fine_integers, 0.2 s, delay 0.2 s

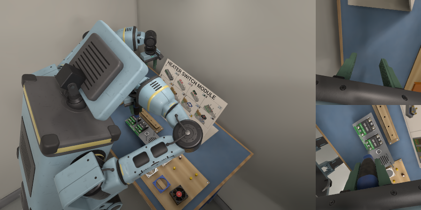R 336 -2 215, 1 1 -100, 99 -15 1, 29. L 600 317 126, 1 0 -100, -100 0 -1, 51. Base. Camera 79 -553 973, 36 53 -76, 85 -53 4
33593,-205,21503,-23782,-20522,-144,2888,60024,31693,12619,-22150,22255,-111,5050,0,0,0

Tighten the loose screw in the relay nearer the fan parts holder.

33962,-251,21518,-11631,-29244,-211,5,60035,31700,12570,-22153,22257,-104,5050,8,-10,-2
